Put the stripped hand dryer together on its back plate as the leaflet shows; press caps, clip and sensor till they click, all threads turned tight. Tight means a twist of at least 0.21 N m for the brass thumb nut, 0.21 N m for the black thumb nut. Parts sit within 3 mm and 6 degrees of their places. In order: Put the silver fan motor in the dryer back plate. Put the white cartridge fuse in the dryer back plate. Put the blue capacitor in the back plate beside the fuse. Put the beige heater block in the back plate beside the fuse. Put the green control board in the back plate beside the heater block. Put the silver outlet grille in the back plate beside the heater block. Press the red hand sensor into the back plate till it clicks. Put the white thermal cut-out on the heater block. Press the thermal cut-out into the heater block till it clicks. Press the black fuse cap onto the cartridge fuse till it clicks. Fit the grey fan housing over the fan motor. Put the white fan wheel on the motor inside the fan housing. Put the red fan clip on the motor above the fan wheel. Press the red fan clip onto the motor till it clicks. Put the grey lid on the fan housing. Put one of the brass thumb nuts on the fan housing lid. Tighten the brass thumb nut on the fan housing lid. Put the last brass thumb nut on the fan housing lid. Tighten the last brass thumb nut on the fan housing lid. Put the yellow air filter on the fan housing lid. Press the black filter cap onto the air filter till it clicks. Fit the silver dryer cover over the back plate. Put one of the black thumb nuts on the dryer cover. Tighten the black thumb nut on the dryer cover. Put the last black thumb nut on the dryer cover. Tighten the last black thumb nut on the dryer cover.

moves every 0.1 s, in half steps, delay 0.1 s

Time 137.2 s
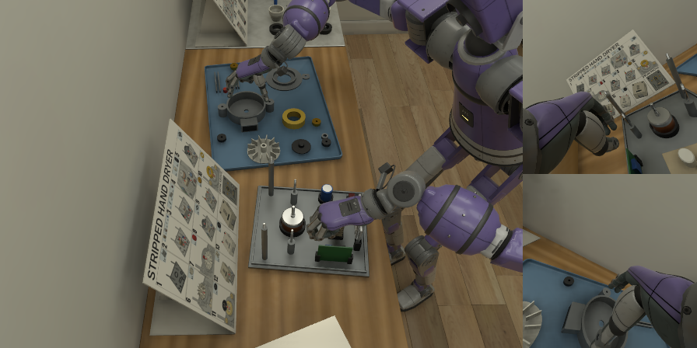C551 R489730514495600499403496522096t515491624i524602625m506602625r490540566e557672572 L534723388474597498596526511012t515467624i523440625m506440626r490460566e633687350

R487538525501516494500
R495546510e490504492
R499536503502502499500
hold
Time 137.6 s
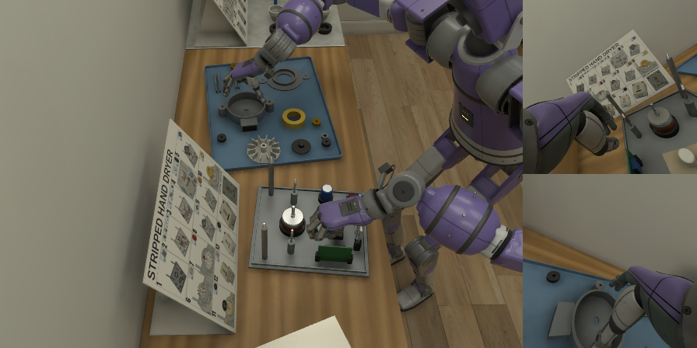C551 R486738520500600500406500533096t515488623i524606624m506606625r490540566e556674570 L533723388474597498596526511012t515467624i523440625m506440626r490460566e633687350

R502502499500500500500
hold
hold
hold
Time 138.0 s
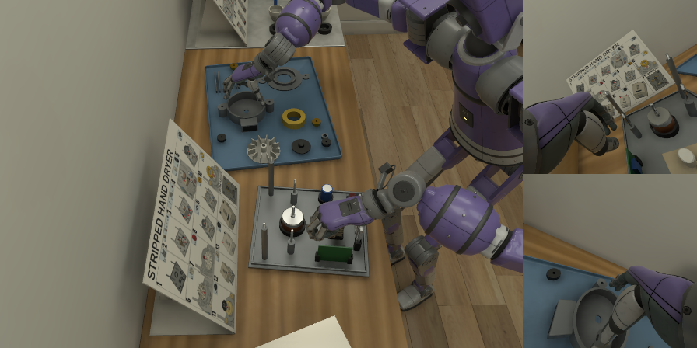C551 R486739520500600500406500534096t515488623i524606624m506606625r490540566e555673570 L534723388474597498596526511012t515467624i523440625m506440626r490460566e633687350

Rt500499500i500501499
Rt500494498i499508497m500504498r500500505
Rt500485492i498514492m499512493r499509529
Rt502480487i497519487m498518488r497547547
Rt499483487i498516486m498518486r498575535
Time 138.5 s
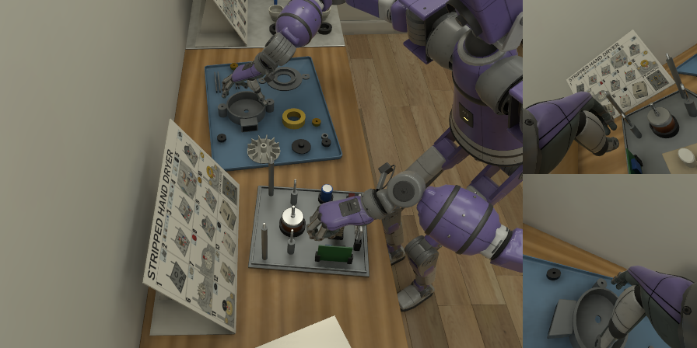C551 R486739520500600500406500533096t515477618i523616619m506614621r488543586e555673570 L534723388474597498596526511012t515467624i523440625m506440626r490460566e633687350

Rt499490491i499511490m499512490r499573509
Rm500506494
Rt498499498r500516493
Rm500501499r500510495
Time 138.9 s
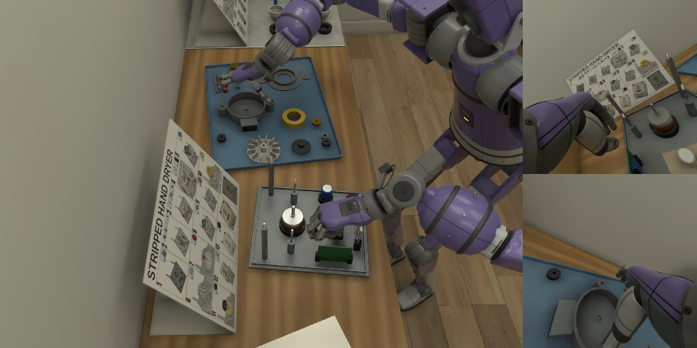C551 R486739520500600500406500533096t515464607i521630607m504629608r488622609e555673570 L534723388474597498596526511012t515467624i523440625m506440626r490460566e633687350

R500506500t501501500r500504500
R499518503t502505503i500497502m500498501r500501501
R499532503t501502502i500498502m500498502r500499501
R501538502t500503504i500496504m500496505r500497502
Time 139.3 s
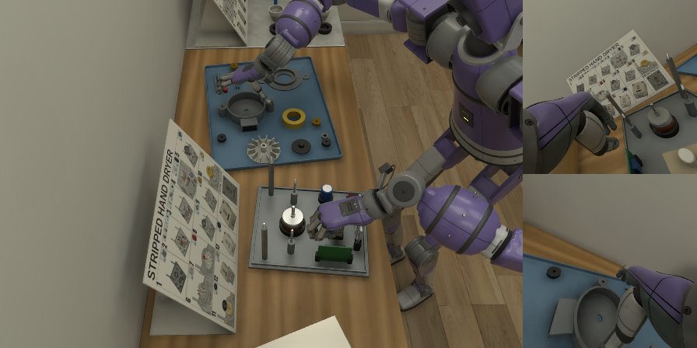C551 R486741520500600500406500533096t515466607i521629607m504630608r488628607e555674570 L534723388474597498596526511012t515467624i523440625m506440626r490460566e633687350

R501540502i500496504
R500538500i500498501m500499500r500498502
R500530500t501510506i500493504m500496501
R500516500t500501501i500499501m500498501
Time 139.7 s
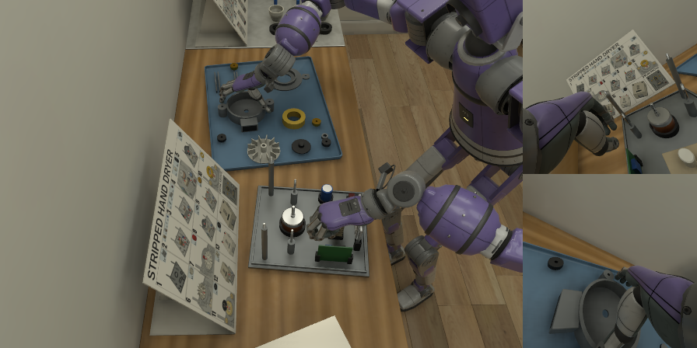C551 R486749520500600500406500533096t515469612i521624611m504626612r488625609e554676569 L534723388474597498596526511012t515467624i523440625m506440626r490460566e633687350

Rt500502501i500498502m500498502r500494504
Rt500502500
Rt500504502i500497502m500498502r500494504
Rm500498501
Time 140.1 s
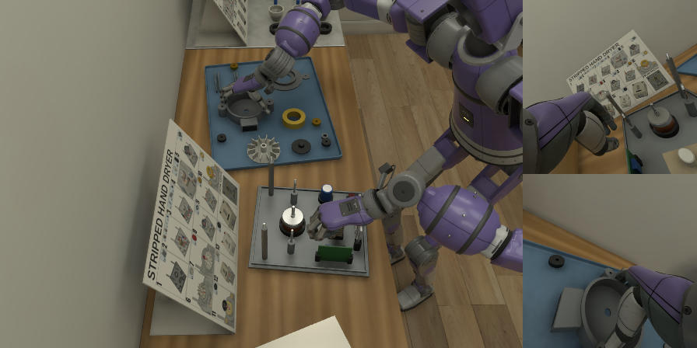C551 R486750520500600500406500533096t515469612i521622614m504624614r488620613e554677568 L534723388474597498596526511012t515467624i523440625m506440626r490460566e633687350

Rt500504503
Rr500499501
Rt499503502i500499501m500499501
Rt499504502i500498501m500498501r500498502
Rt499504502i500497501m500498502
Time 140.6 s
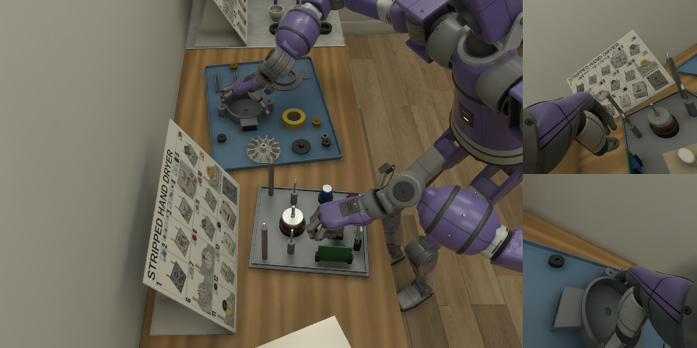C551 R486750520500600500406500534096t516473614i521619615m504621615r488618615e554677568 L534723388474597498596526511012t515467624i523440625m506440626r490460566e633687350

Rt500504502i500497501m500498502r500498502
Rm500498502r500498501
Rt500503501i500499501
Rt500504502i500498502m500498501r500498501
Rt500505502i500496502m500497501
Rt500506503i500495503r500498501
R500500500t500507503i500494503m500497502
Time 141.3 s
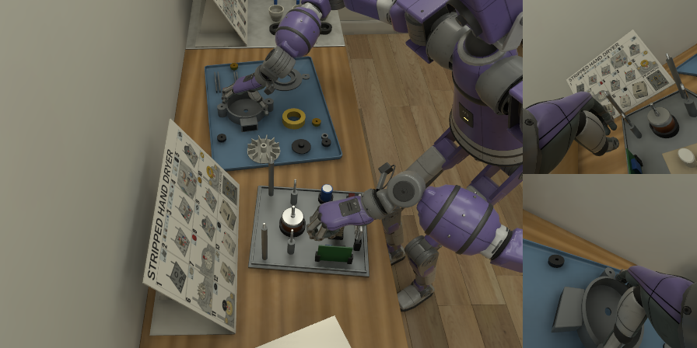C551 R486750520500600500406500533096t515478617i521616617m504617618r488614618e554677569 L534723388474597498596526511012t515467624i523440625m506440626r490460566e633687350

Rt500508503i500494503m500497502r500498501
R502486499t500509503i500492503m500496502
R501460497t500510504i499491504m500495502r499498501
R506432475499492498500t500510504i499491504m500495502
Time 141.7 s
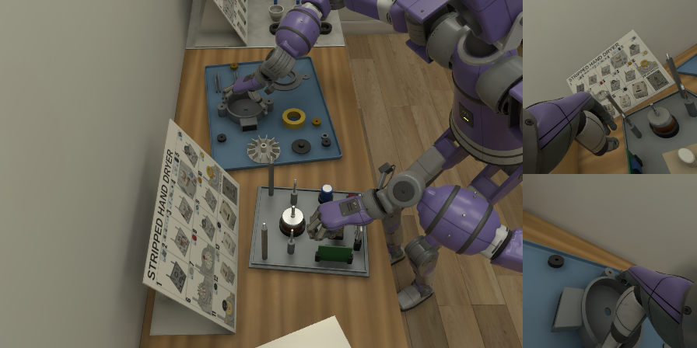C551 R487750520500600500406500533096t515481618i521615618m504616619r488612619e554676569 L534723388474597498596526511012t515467624i523440625m506440626r490460566e633687350

R517416437500478500500t500512504i499491504m500494502r500498501
R528412406500466500500t501514505i499490504
R533414391500462500500t500515505i499489504m501494502r500498501
R535418388500462500500
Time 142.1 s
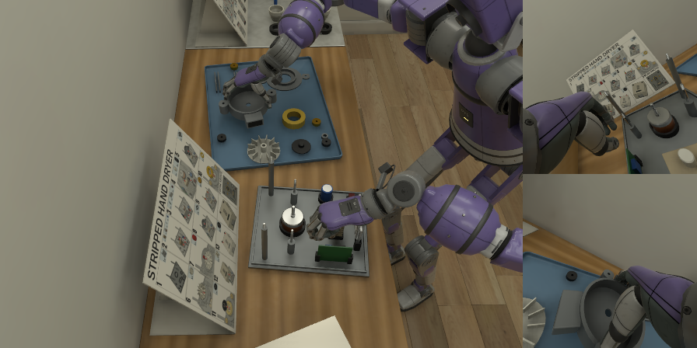C551 R490734509500600500402499521096t516481619i522614619m503615620r487611619e553674568 L534723388474597498596526511012t515467624i523440625m506440626r490460566e633687350

R535416383500460500500t500518505m501493501r500497501e457486459
R535422383501460497500t500519505i498488504e453486452
R535426380501458497500e450488439
R539436376500456500500t499520505i498486505m501492502r500496501e448490426
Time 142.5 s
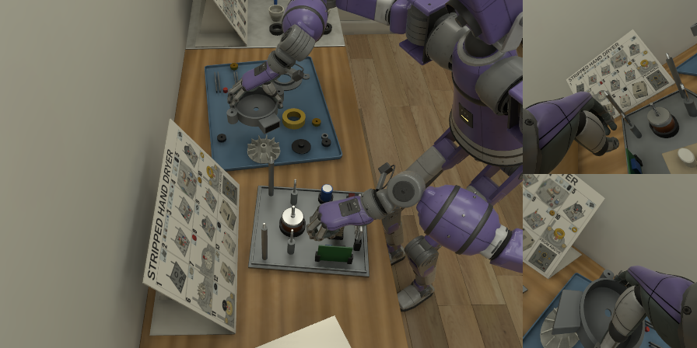C551 R497717486499600500400499493096t516481619i521614619m504615620r487610620e545672560 L534723388474597498596526511012t515467624i523440625m506440626r490460566e633688350

R539446371498454501500t499521505e450488421
R540462368500454500500e452492412
R543472362499452498500t499523505i498484505m502491502e455494403
R543484362499452498500e462498399
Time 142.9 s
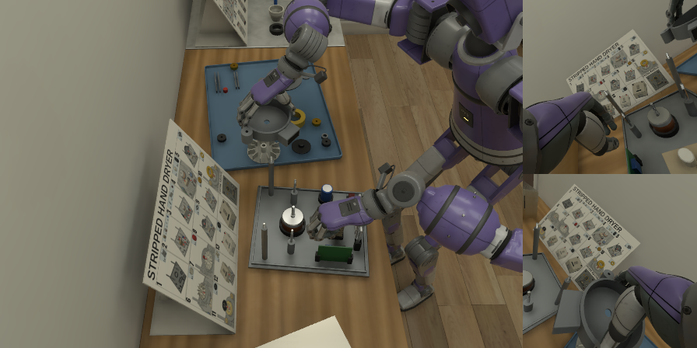C551 R505706460499600501407500462096t516482619i521614619m503615621r487610620e535670544 L534723388474597498596526511012t515467624i523440625m506440626r490460566e633687350

R543498362497452499500e470504396
R543508362498452501500t498522505r501495502e477508396
R541514363498452501500e485508394 L500498500
R537534379498458501500e493518410
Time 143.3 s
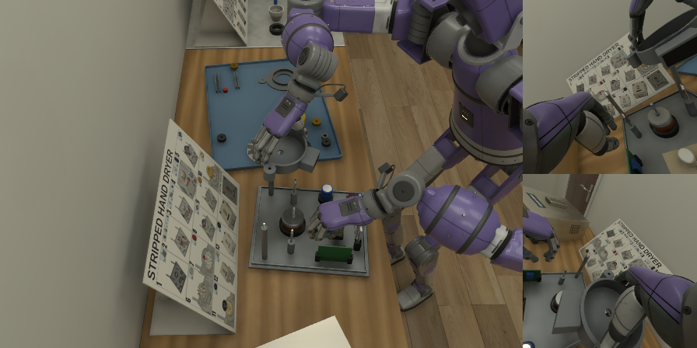C551 R514705432500600500426500433096t516482619i521614619m504615621r487610620e528670523 L533723388474597498596526511012t515467624i523440625m506440626r490460566e633687350

R528562406498468501500r501494502
R517580442498480501500
R507576477
R501554497497498499500
